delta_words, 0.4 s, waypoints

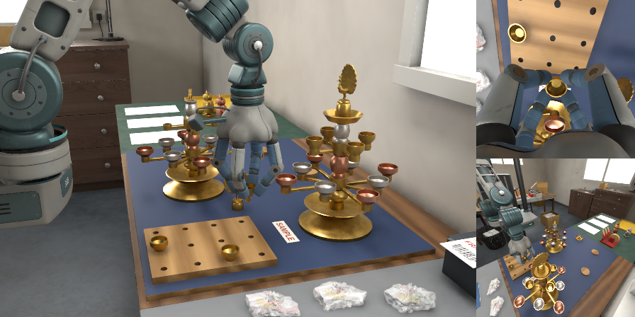R 17 333 798, 1 100 0, 35 0 94, 26, tips 0 -21 157, 23 0 157, 0 23 157, -22 0 158. Base. Camera 460, 0 33 94, 100 0 0

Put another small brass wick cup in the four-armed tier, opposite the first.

R left 44 up 103 away 94 cw 3 close 15t500508497i489500495m500488495r513500494 B500500500
